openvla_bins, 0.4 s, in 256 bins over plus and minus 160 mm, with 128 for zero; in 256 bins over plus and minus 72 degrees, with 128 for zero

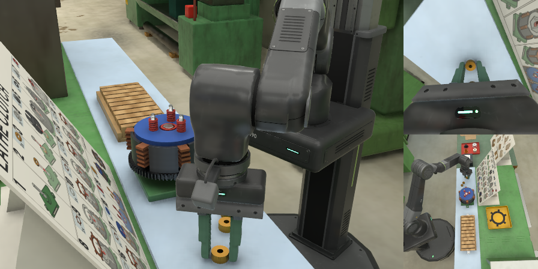R 25 159 615, 0 90 43, -99 -7 15, 27. Base. Camera 429, 0 -90 -43

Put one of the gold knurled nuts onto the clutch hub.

128 119 123 128 128 128 31 128 128 128
